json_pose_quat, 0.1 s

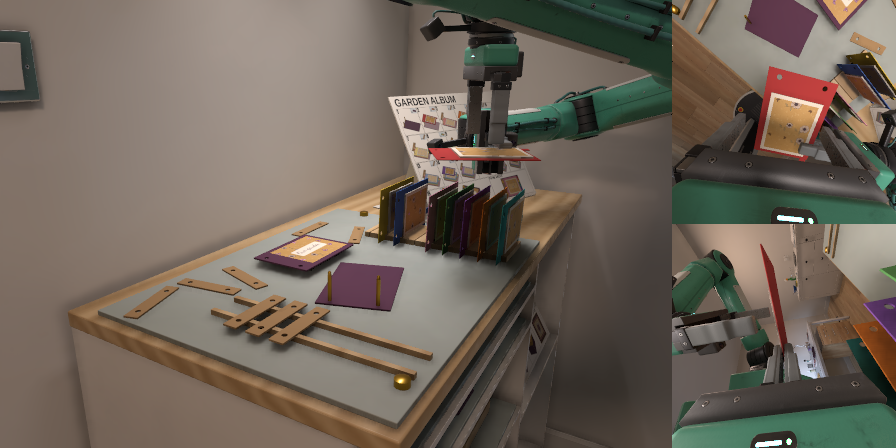R 401 97 204, -58 81 1, -1 0 -100, 4. L 409 165 240, 0 0 -100, 63 -78 -1, 110. Base. Camera 94 936 335, 59 -76 -29, -79 -61 0
{"right": {"position": [0.401, 0.097, 0.204], "rotation": [0.676, -0.671, -0.214, 0.217], "gripper": 0.004}, "left": {"position": [0.409, 0.165, 0.240], "rotation": [0.003, -0.943, -0.334, 0.001], "gripper": 0.110}, "base": [0.000, 0.000, 0.000]}

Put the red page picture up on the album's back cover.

{"right": {"rotation": [0.675, -0.672, -0.215, 0.217], "gripper": 0.000}, "left": {"position": [0.409, 0.156, 0.235], "rotation": [0.000, -0.950, -0.313, 0.000]}}
